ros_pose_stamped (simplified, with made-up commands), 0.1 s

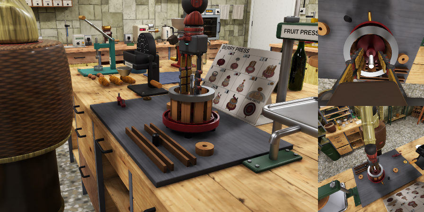R 525 -317 988, -1 0 -100, 0 -100 0, 44. Base. Camera -98 -1048 1234, 53 79 -31, 83 -56 0
pose: {position: {x: 0.5254, y: -0.3166, z: 0.9875}, orientation: {x: 1.000, y: -0.002, z: -0.006, w: 0.001}}
gripper: {position: 0.0443}
base: {forward: 0.0000, left: 0.0000, turn_left: 0.000}

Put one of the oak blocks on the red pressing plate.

pose: {position: {x: 0.5248, y: -0.3175, z: 1.0419}, orientation: {x: 1.000, y: -0.002, z: 0.000, w: 0.001}}
base: {forward: -0.0001, left: -0.0001, turn_left: 0.000}
